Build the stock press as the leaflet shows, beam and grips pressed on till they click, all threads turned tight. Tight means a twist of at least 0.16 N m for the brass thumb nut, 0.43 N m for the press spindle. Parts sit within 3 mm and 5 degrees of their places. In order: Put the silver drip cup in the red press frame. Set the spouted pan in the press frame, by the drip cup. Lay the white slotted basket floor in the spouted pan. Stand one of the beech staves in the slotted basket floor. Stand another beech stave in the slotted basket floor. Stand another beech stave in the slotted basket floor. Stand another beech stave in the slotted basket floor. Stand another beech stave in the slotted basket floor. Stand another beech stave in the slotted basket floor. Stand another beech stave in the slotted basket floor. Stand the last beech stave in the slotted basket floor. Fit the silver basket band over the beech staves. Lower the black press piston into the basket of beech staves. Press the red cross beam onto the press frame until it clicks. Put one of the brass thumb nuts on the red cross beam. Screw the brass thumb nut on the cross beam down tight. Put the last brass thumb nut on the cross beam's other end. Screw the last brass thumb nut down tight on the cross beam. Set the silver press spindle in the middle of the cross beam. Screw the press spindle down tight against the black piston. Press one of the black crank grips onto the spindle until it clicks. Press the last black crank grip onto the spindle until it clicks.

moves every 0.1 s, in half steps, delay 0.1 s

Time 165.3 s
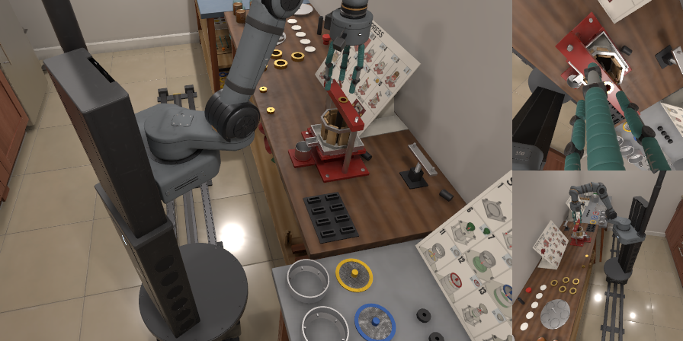C546 R559647481500600499596500528061e512572446

R440492594500480500500
R440496594500480503500
R442500592502482501500
R442502592502480501500
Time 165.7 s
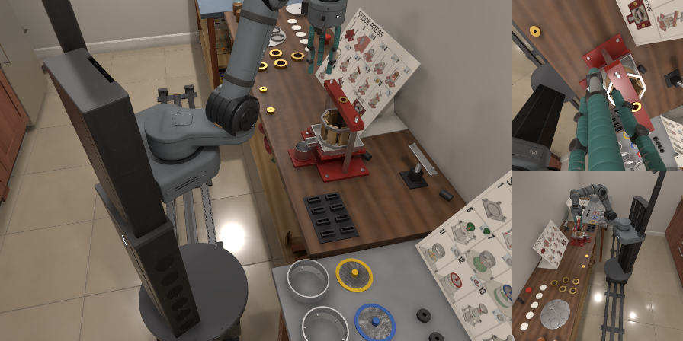C546 R546646501500600499591500542046e508572456

R440504594500480500500
R442504595500480500500
R440510594502480501500
R442516592503480500500
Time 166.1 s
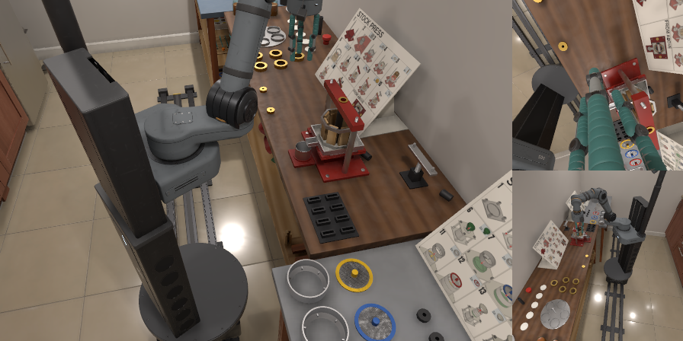C546 R533646521500600499584501555046e504574469

R443524590503482500500
R444530589500482500500
R447542586500482500500
R449554583503482500500
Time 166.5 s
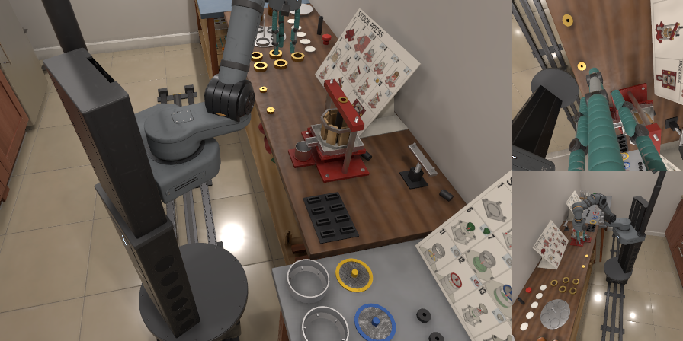C546 R521652541500600499575501566046e500578485

R454564571503486500500e488540555
R460574563503488500500
R467588556503488500500
R472596547503490500500
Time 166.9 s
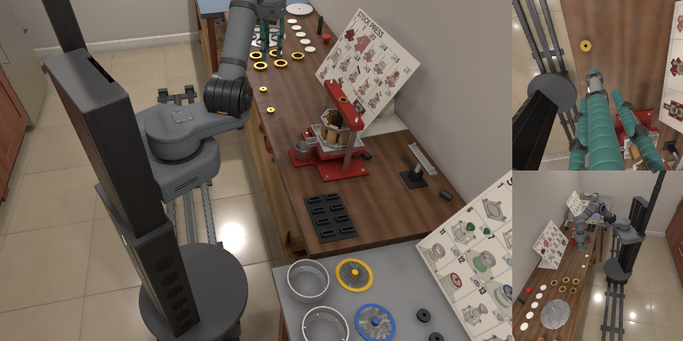C546 R511667556500600499568500574046e497587498

R479600535502492501500
R487602525
R493600515503498500500
R496590507503498500500
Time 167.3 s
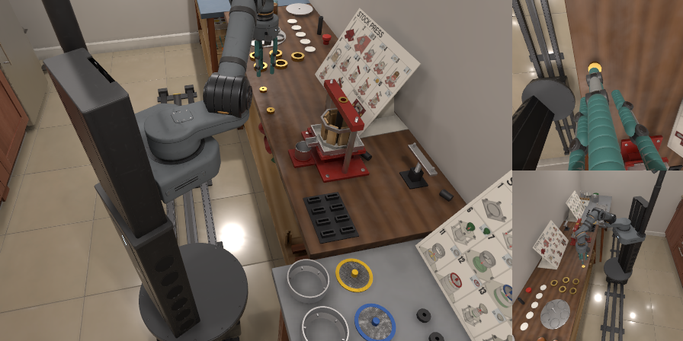C546 R507689563500600499564501577046e495597508

R500566503
R503540500
R501518498
hold
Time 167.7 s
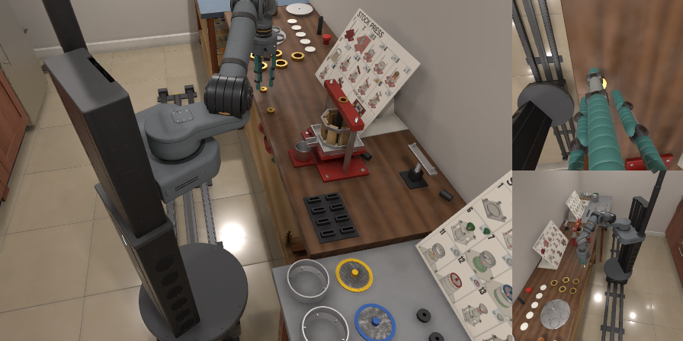C546 R506701564500600499563500578046e496604511

hold
hold
R500512500
R500524500
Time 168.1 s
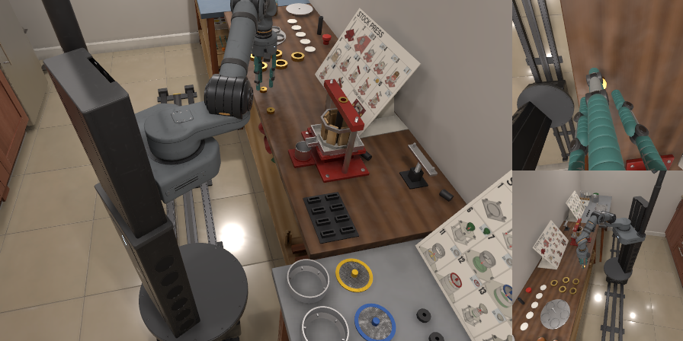C546 R506702564500600500563500578046e496604511

R500530500
R500528500
R500516500
hold
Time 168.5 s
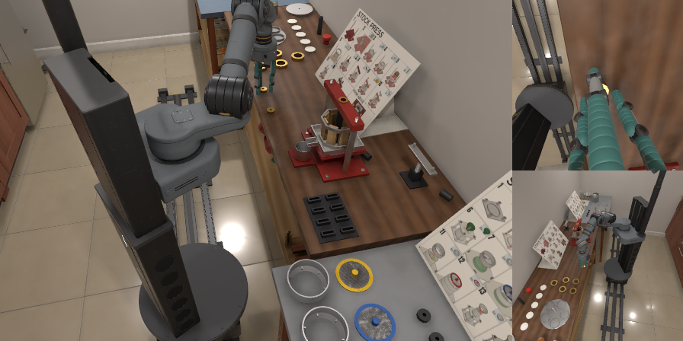C546 R506708564500600500563500578046e496607512

hold
R500500500500500500475
hold
hold
hold
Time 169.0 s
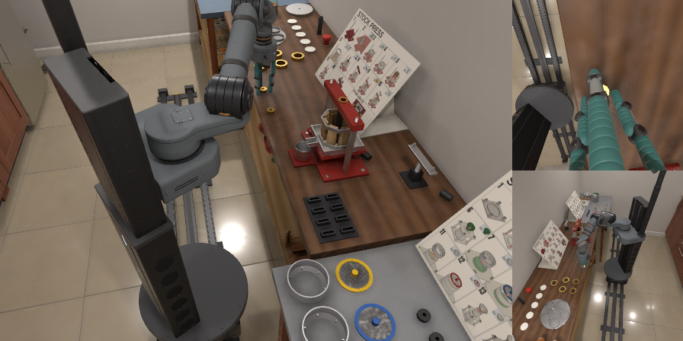C546 R506708564500600500563500578039e496608512

hold
hold
hold
hold
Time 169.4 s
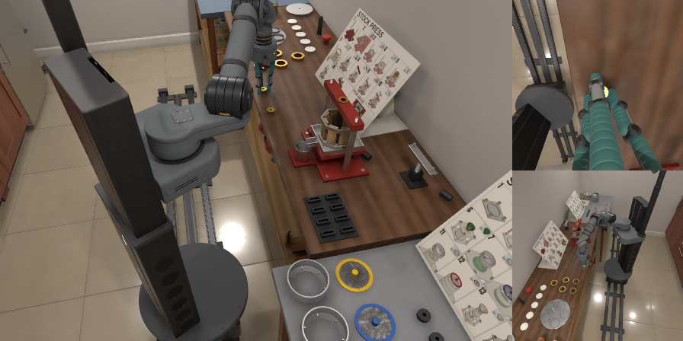C546 R506708564500600500563500578029e496608512

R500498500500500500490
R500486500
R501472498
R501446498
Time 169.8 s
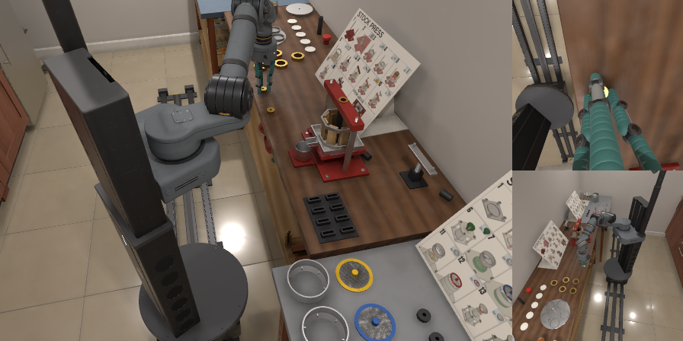C546 R506707564500600500563500578028e496607512

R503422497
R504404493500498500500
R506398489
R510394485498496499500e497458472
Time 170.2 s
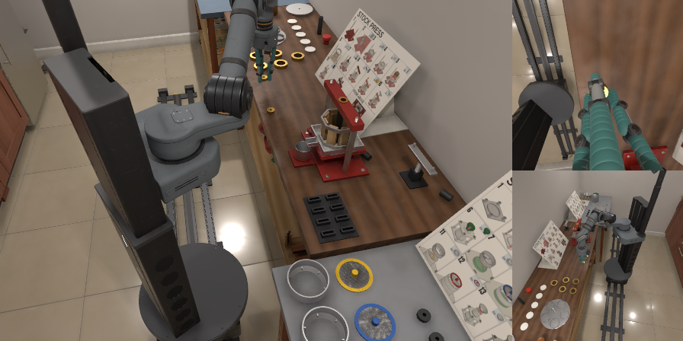C546 R507691563500600501563499578029e496598508

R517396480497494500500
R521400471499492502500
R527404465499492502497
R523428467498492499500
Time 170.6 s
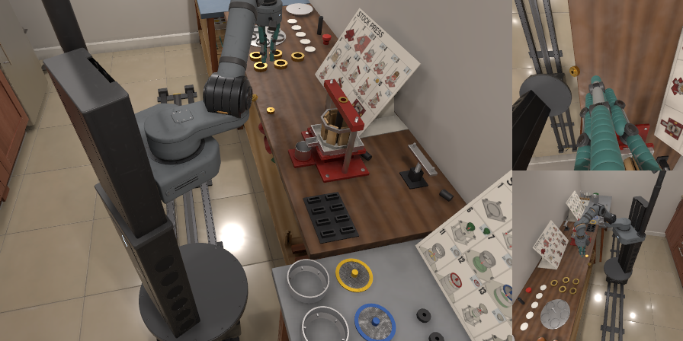C546 R510669559500600501559499580019e496589501

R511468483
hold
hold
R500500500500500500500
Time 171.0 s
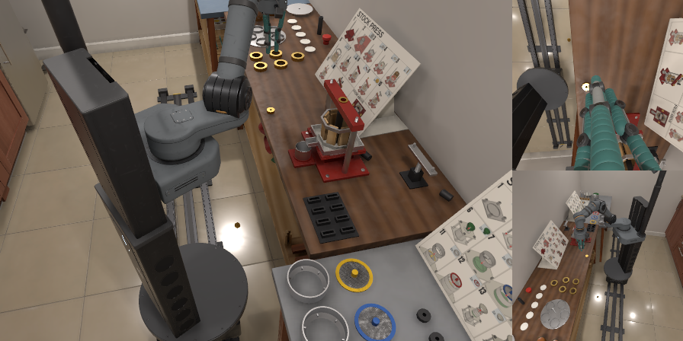C546 R513660554500600501557499582021e496584497

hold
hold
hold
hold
